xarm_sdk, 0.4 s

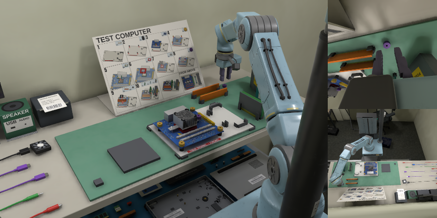R 647 -307 55, 0 0 -100, -2 -100 0, 25. Base. Camera -257 564 625, 73 -46 -50, -55 -84 -2
arm.set_servo_cartesian([646.8, -306.5, 55.0, -179.8, 0.0, -1.4])
arm.set_gripper_position(293)
base.move(0.0, 0.0, 0.0)

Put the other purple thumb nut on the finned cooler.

arm.set_servo_cartesian([647.3, -305.2, 50.0, -180.0, -0.3, -1.4])
base.move(0.1, 0.0, 0.0)
